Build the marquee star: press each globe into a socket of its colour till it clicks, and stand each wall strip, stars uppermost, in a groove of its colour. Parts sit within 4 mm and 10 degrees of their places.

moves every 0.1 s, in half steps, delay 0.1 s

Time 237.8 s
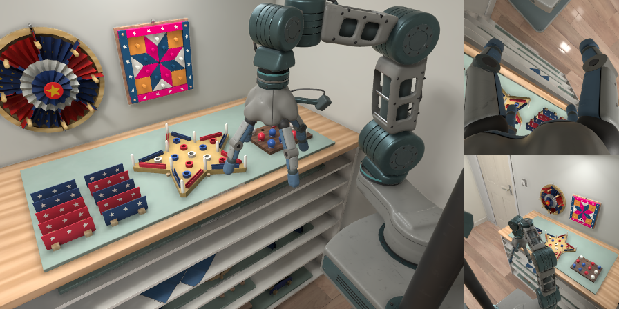C533 R519596397500600500411500455160t500407658i593500658m500593658r407500658e585540419

hold
B496500503
B486500513
B473499526
B460499537
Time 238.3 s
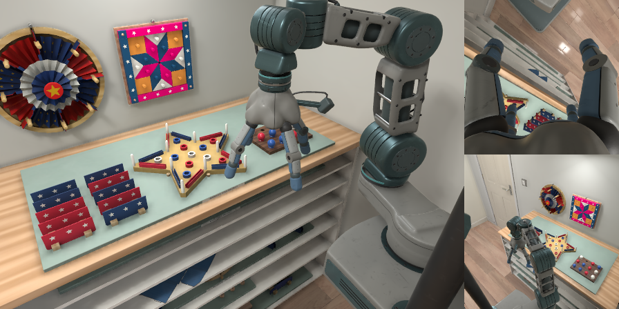C533 R520596392500600500412500453160t500407658i593500658m500593658r407500658e585540417

B450498544
R503498497 B444497550
R501498496 B442497553
B442497549
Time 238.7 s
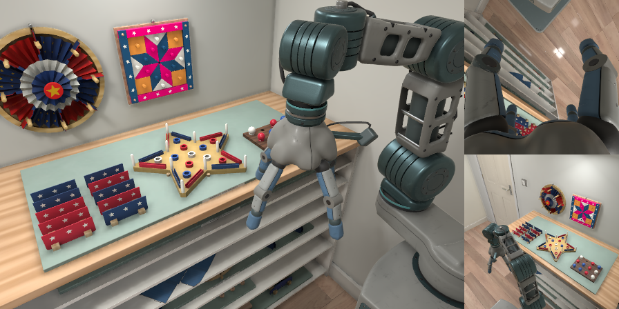C533 R528596363500600500419500442160t500407658i593500658m500593658r407500658e589540395

B446498546
B453498540
B463499532
B475499521
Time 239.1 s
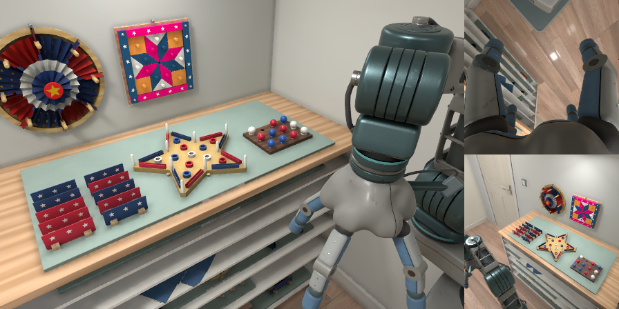C533 R543596326500600500429500430160t500407658i593500658m500593658r407500658e598540370

R497502506 B489500510
R497502506 B502500507
B512500515
B521500529
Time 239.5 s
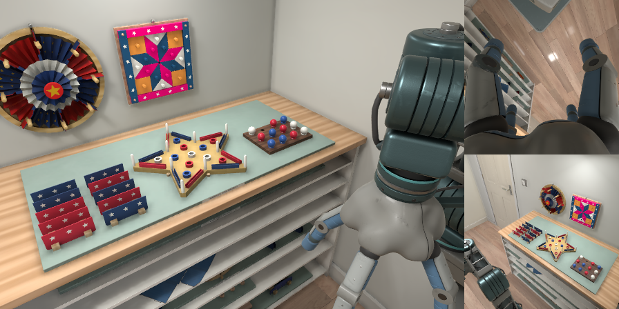C533 R546596321500600500431500428160t500407658i593500658m500593658r407500658e600540364

B530501543
B538502554
B544502561
R499500499 B549503566
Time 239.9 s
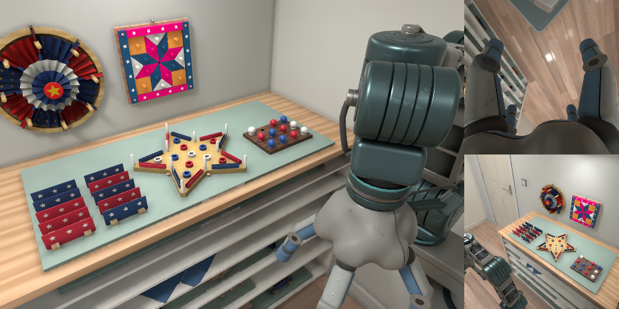C533 R536596317500600500442500418160t500407658i593500658m500593658r407500658e586540367

B553503572
B555504575
B555504575
R501500499 B553504572
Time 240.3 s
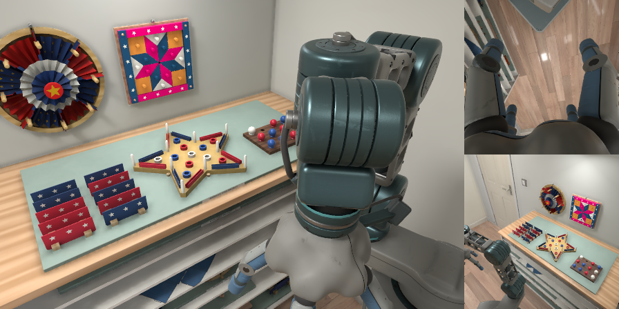C533 R521596308500600500462500408160t500407658i593500658m500593658r407500658e560540368

B550504567
B546503561
B540502551
B532502542
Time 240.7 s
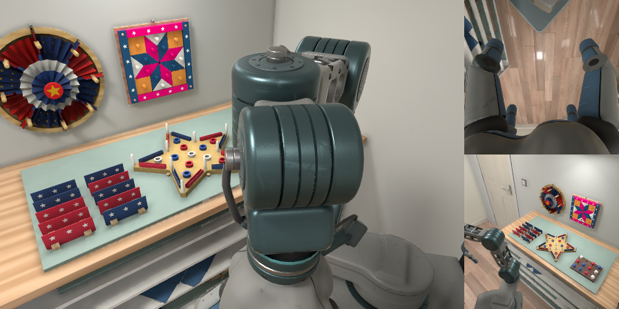C533 R510596297500600500481500402160t500407658i593500658m500593658r407500658e535540363

B524501532
B515501519
R500500503
B503501496
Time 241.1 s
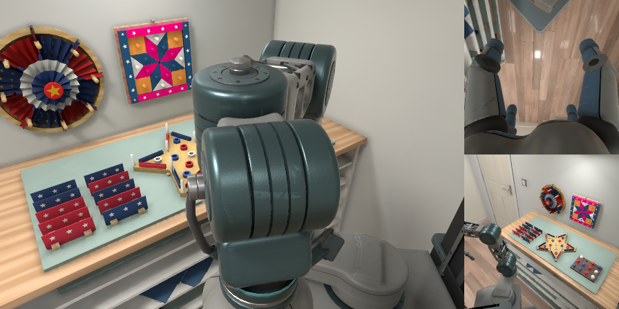C533 R505596292500600500490500401160t500407658i593500658m500593658r407500658e523540359

B505501485
B510501473
R496500502 B514500461
B517500451
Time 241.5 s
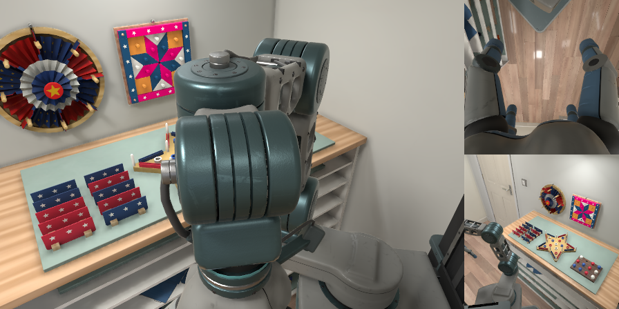C533 R499596296500600500484500401160t500407658i593500658m500593658r407500658e520540362

B520500443
R500500503 B523499435
B525499427
B527498422
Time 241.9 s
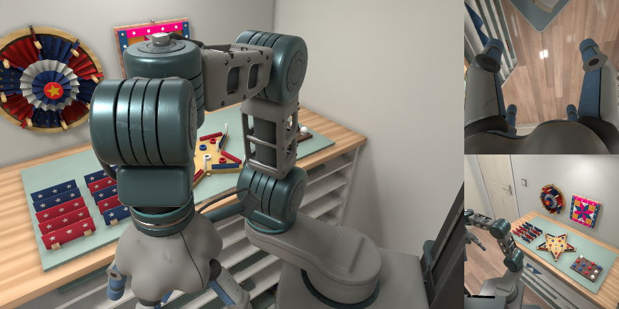C533 R481596313500600500467500405160t500407658i593500658m500593658r407500658e514540373

B528498419
B528498418
B528498419
B528498421
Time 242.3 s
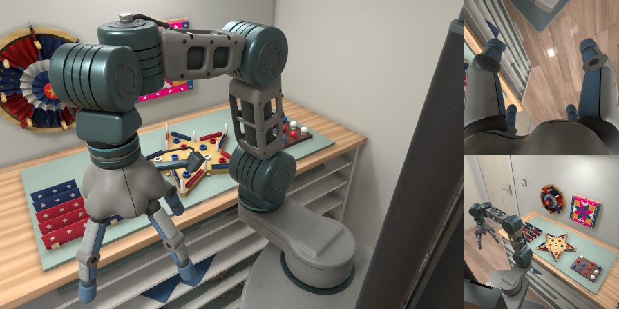C533 R463596340500600500446500416160t500407658i593500658m500593658r407500658e508540390

B527498424
B525498429
B523498436
B520498446
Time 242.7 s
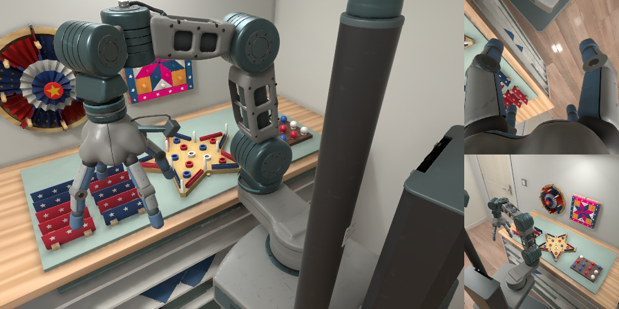C533 R451596369500600500429500430160t500407658i593500658m500593658r407500658e507540408

B517499456
B513499466
R500500497 B509499476
B505499487
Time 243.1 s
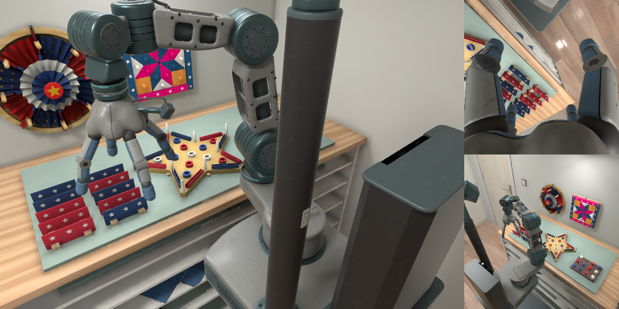C533 R448596387500600500420500439160t500407658i593500658m500593658r407500658e508540419

R500498497
R500498497
hold
hold
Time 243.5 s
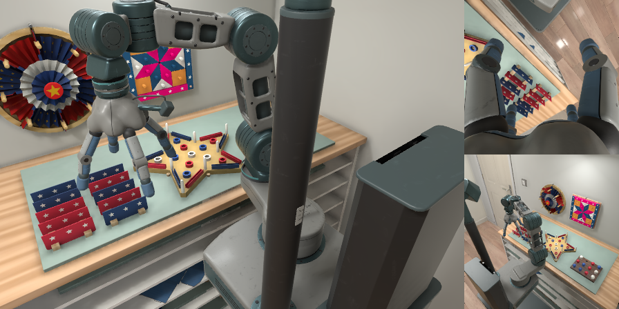C533 R447596388500600500420500441160t500407658i593500658m500593658r407500658e508540421

hold
R507504515500506500500t500511500i490500500m500490500r510500500 B500500500
R518510534500510500500t500512500i488500500m500488500r512500500
R529516553500512500500t500511500i489500500m500489500r511500500
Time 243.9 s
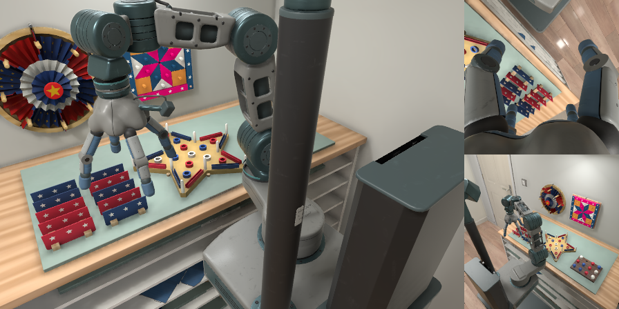C533 R448596390500600500418500443157t500413658i588500658m500588658r412500658e509540421

R537520566500512500500t500510499i490500499m500490499r510500499
R541524570500512500500t500511500i489500500m500489500r511500500e550526503
R540524574500512500500t500511500i489500500m500489500r511500500e545526502
R540524574500514500500t500512500i489500500m500489500r511500500
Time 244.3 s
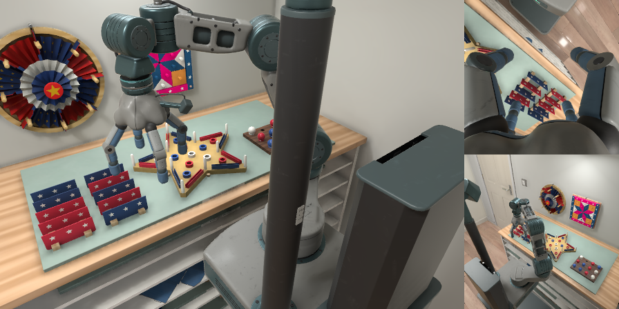C533 R456601403500600500414500450129t500427658i575500658m500575658r425500658e518544423

R540522574500514500500t500511500i489500500m500489500r511500500
R540520574500514500500t500511500i489500500m500489500r511500500
R538520576499514499500t500512500i489500500m500489500r511500500
R540522574499512499500t500512500i489500500m500489500r511500500
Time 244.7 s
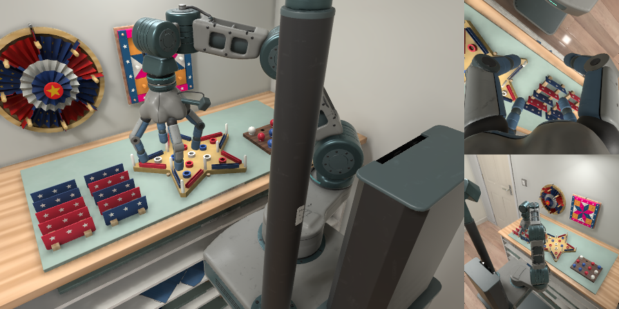C533 R464605419500600500409500458102t500441658i562500658m500562658r438500658e527549423

R540520574500512500500t500512500i488500500m500488500r512500500
R541520573500512500500t500505500i488500500m500488500r512500500
R538520573501514499500t500506500i494500500m500494500r506500500
R538520573501514499500i494500500m500494500r506500500
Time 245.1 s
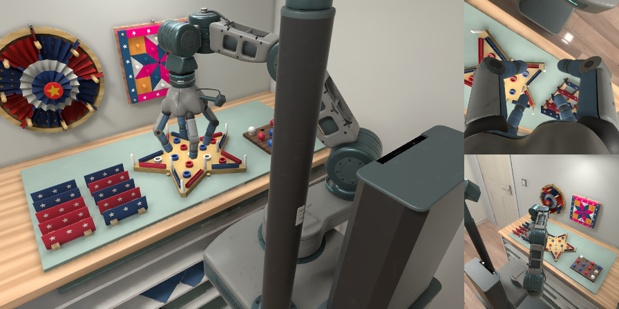C533 R471609432499600500406499465079t500453658i550500658m500550658r450500658e533553424

R538520573500512500500t500506498i492500498m500492498r508500498
R540520571500512500500t500517495i474500492m500474492r526500492e521520512
R538520573501512499500t500499500i499500500m500499500r501500500
R540520571501512499500
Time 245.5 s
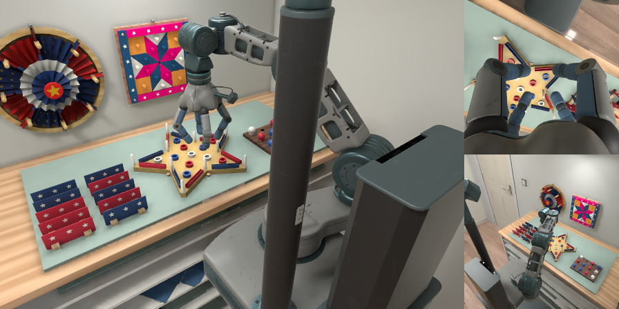C533 R480614450500600499403500475050t500465655i534500655m500534655r466500655e537557428

R538520573500512500500e519522521
R538522573501512501500t500497501
R540520571501514501500
R538522573501514499500
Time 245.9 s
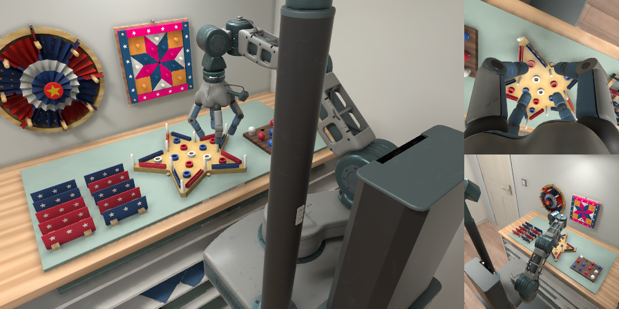C533 R487618463500600500402500483068t500456657i543500657m500543657r457500657e540561432

R537524574501512499500
R537524571501512501500
R540524571501512501500
R541524573500512500500
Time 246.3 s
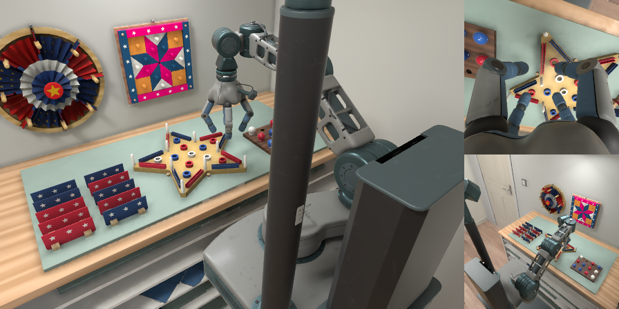C533 R496623481500600500400500493069t500456658i544500658m500544658r456500658e544566441

R538526573501512499500
R537528571501512499500
R537528571503512500500
R538528573501514501500
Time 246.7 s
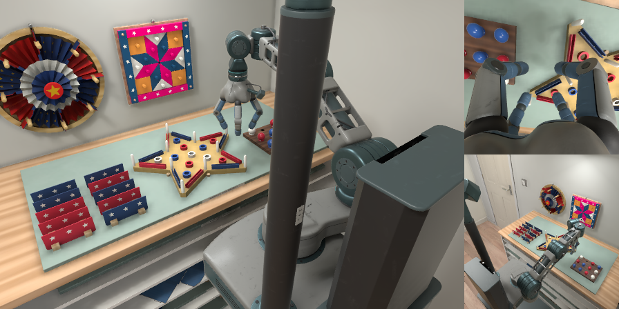C533 R504629494500600499400500501069t500456658i544500658m500544658r456500658e547572450

R538530573501512501500
R538532573503512500500
R537532569501512499500
R531526557501512499500
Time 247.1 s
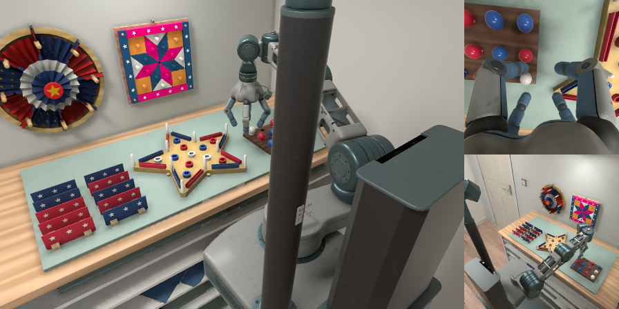C533 R513636512500600500401500511069t500456658i544500658m500544658r456500658e550579460

R522520541503512500500
R510510521503508500500
hold
R499498501500500500500
